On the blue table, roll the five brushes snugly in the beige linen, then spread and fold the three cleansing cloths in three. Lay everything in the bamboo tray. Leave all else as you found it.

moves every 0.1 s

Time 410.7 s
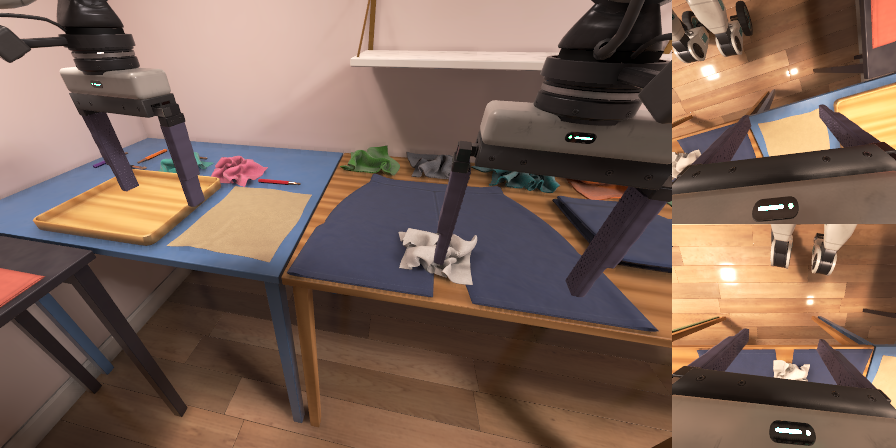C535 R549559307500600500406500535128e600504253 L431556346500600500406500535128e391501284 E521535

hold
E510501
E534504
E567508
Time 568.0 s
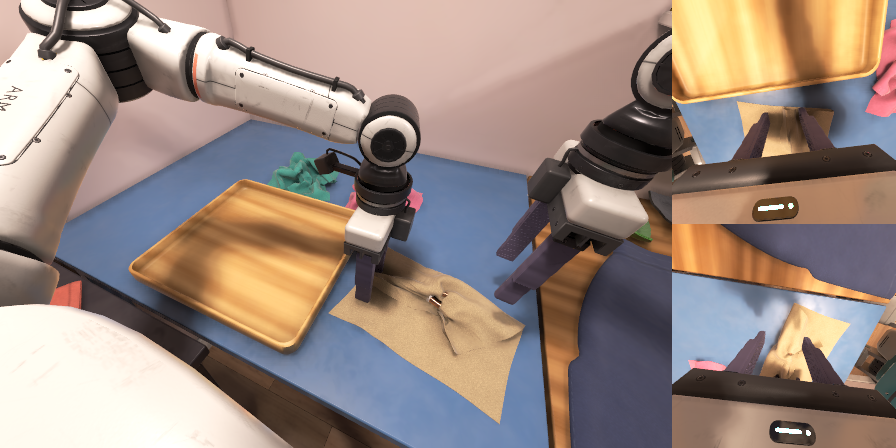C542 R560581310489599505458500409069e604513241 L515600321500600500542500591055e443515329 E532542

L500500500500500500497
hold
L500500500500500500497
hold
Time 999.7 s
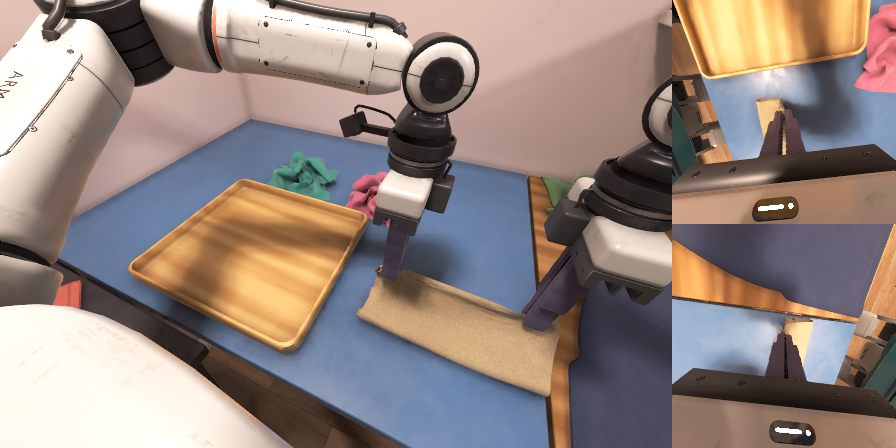C542 R565586296497600493458493409002e610521238 L522587316496600493542508590006e450510327 E532542

R503511507 L503510506e503502501
R503510505 L503510504499499500500e503505502
R502510503500500500500 L502511504e503505502
R501510502 L501510503
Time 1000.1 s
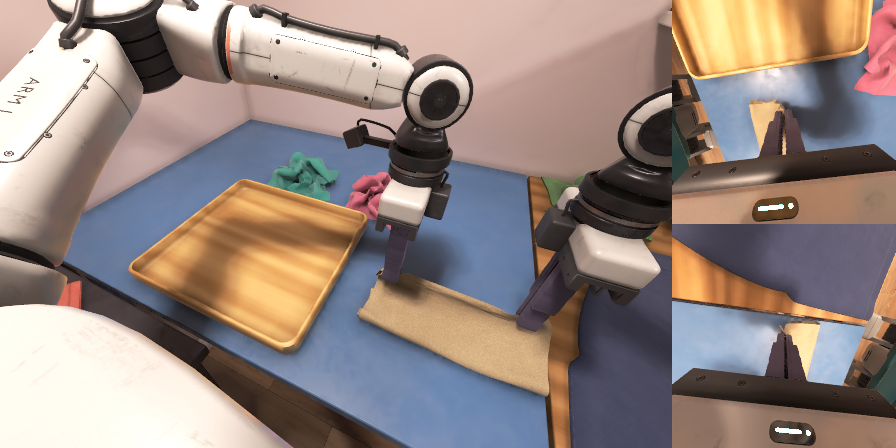C542 R566591298496600493458492409002e609524239 L523592318496600492541509591006e451512328 E532542

R500510502499500500500 L501510502
R500510501 L500510501499500500500
R501510500499500501500 L500510500
R500509499 L500509499499500501500
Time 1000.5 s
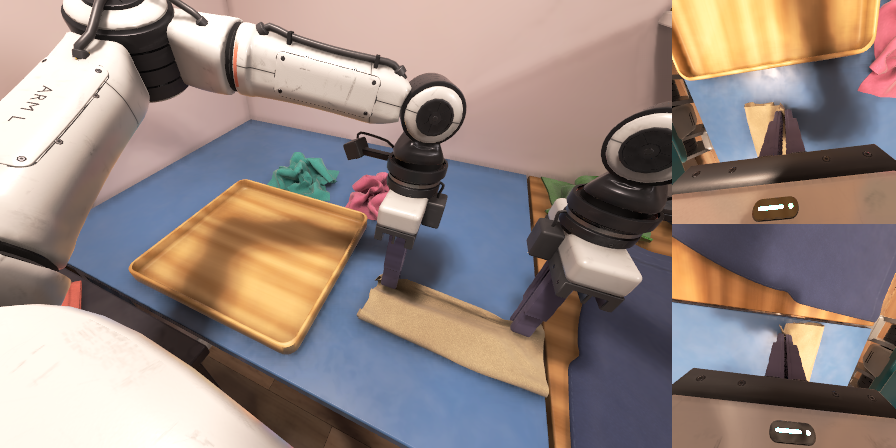C542 R566596298496599491459490410002e609526240 L523596318496600491541510591006e452515329 E532542

R500507499 L499507498
R500504499 L499504499
hold
L500501500
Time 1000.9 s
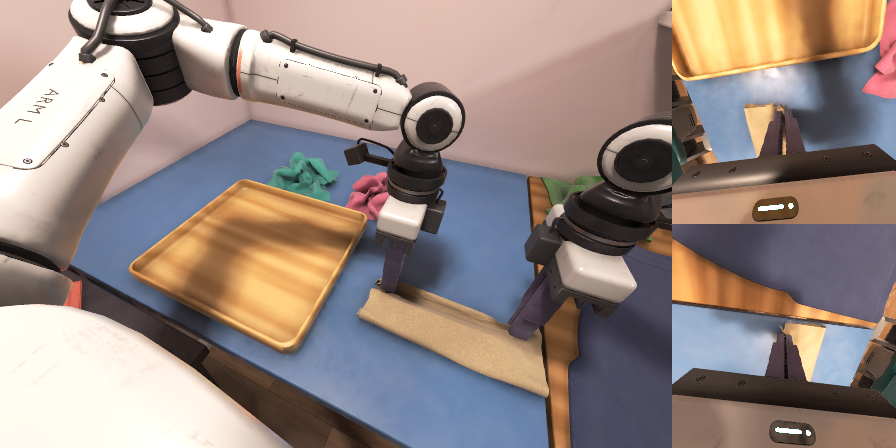C542 R566597298495600491459490410002e609527240 L523597318495599491541510590006e452516329 E532542

R500500500
L500500500
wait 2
R500500501499500500500 L501500502
R501500502 L501500503
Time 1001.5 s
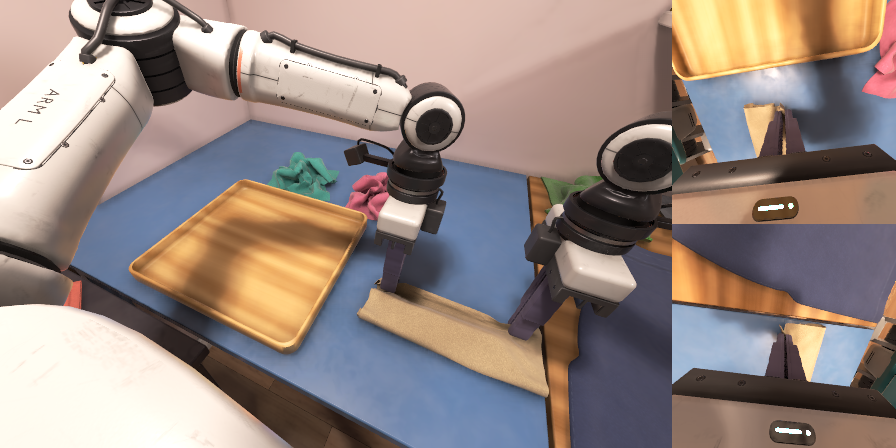C542 R566597298495599491459490410002e609527241 L523598318496599491541510590006e453516329 E532542

R502501503 L501500503
R502501504 L502500503
R502500504 L502500504
R501500504 L502501504
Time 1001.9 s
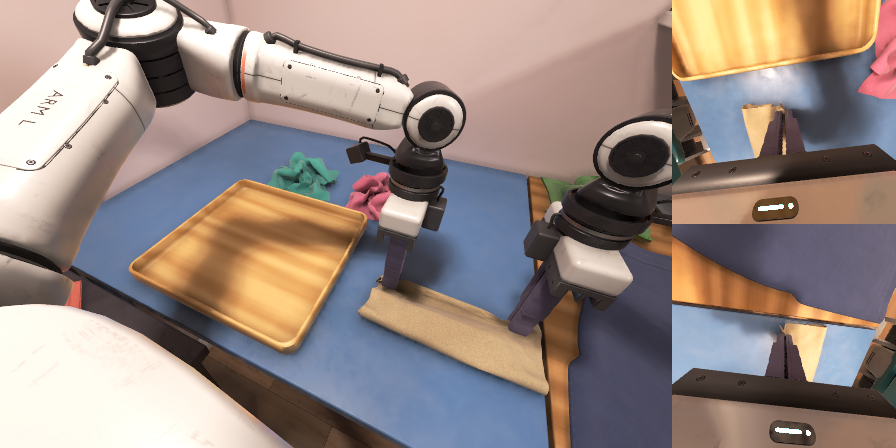C542 R567598299495599490459489410002e609528241 L524598320496599491541510590006e453516329 E532542

R501501504 L502501504
R502501504 L502501504
R502501503 L501501503
R501501502 L501500502
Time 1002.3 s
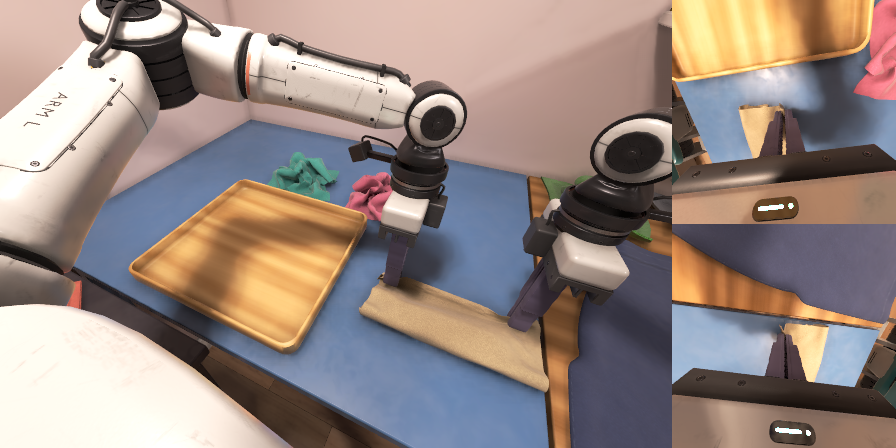C542 R568598301495599490458489410002e608528242 L525598321496599491541510590006e454517330 E532542

R501501502 L501500502
hold
hold
hold
